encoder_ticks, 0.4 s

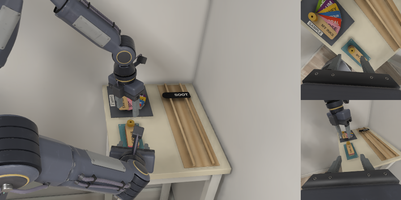R joints -19 58 1 85 66 45 56, 506 172 130, -2 90 -45, 100 2 0, 60. L joints 2 25 -20 99 -16 44 -136, 469 370 103, 11 5 -99, 80 -59 6, 60. Torso joints 490. Base. Camera 525 -519 825, 1 80 -61, 99 6 10
1835,2703,2064,3013,2801,2554,2684,60,2068,2336,1823,3175,1864,2550,505,60,490,0,0,2048

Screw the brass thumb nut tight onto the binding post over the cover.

1835,2704,2063,3011,2800,2556,2685,60,1981,2219,1774,3306,1745,2427,618,60,489,0,0,2048
